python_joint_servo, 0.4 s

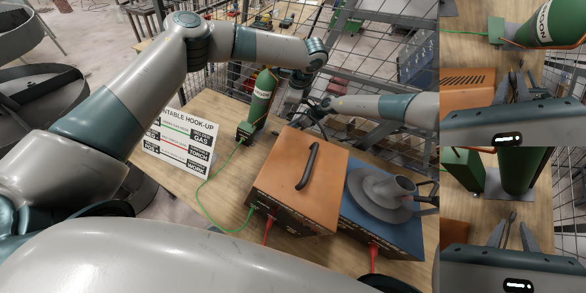R joints 92 32 -129 71 -49 34 -50, 755 -209 81, 19 41 -89, 91 -42 0, 41. L joints 98 -2 -102 74 91 -75 -22, 670 -141 259, 19 -6 -98, 97 -15 20, 20. Torso joints 815. Base. Head 14 55. Camera 128 15 708, 55 14 -82, 24 -97 0
right.servo_j([1.601, 0.551, -2.247, 1.234, -0.860, 0.600, -0.866])
right.gripper.move(0.041)
left.servo_j([1.710, -0.042, -1.773, 1.288, 1.585, -1.302, -0.388])
left.gripper.move(0.020)
torso.move(0.815)
base.move(0.000, 0.000, 0.000)
head.move(0.245, 0.961)

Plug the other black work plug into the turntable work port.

right.servo_j([1.568, 0.505, -2.265, 1.231, -0.965, 0.514, -0.655])
left.servo_j([1.712, -0.041, -1.770, 1.288, 1.587, -1.303, -0.390])
left.gripper.move(0.000)
torso.move(0.813)
